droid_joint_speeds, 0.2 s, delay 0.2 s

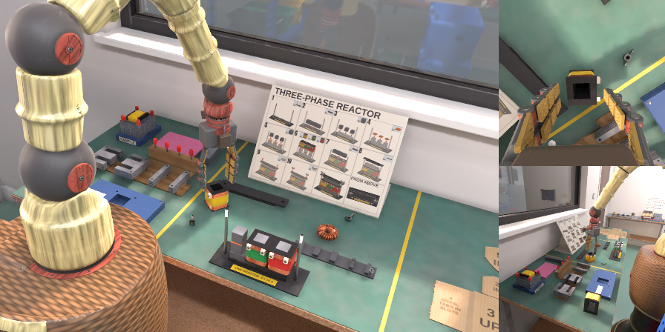R joints 6 6 49 95 1 30 116, 508 -51 94, 1 0 -100, -84 54 0, 74. Torso joints 257. Base. Camera -445 -601 878, 75 35 -56, 46 -89 6

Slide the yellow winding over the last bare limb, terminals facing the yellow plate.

[0.01, 0.07, 0.04, -0.03, 0.00, -0.08, -0.01, 0.54, 0.000, 0.000, 0.000, 0.00]
